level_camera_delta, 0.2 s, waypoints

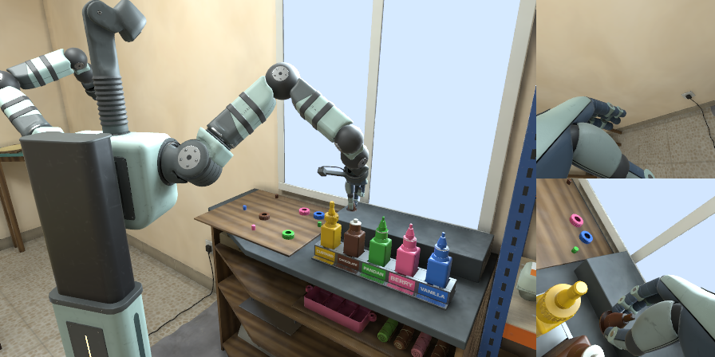R 238 407 953, 0 100 0, 38 0 93, 14, tips 12 25 105, 20 52 106, 5 52 105, -9 36 47. L -606 199 1343, 0 100 0, -10 0 -99, 81, tips 13 10 103, 18 -89 104, 3 -89 105, -11 -90 102. Base. Camera 593, -1 32 95, 100 2 0

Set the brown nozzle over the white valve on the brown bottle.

R506505472500506500486t501509498i499495498m500496499r500500500 L500500500500500500500 B500500500
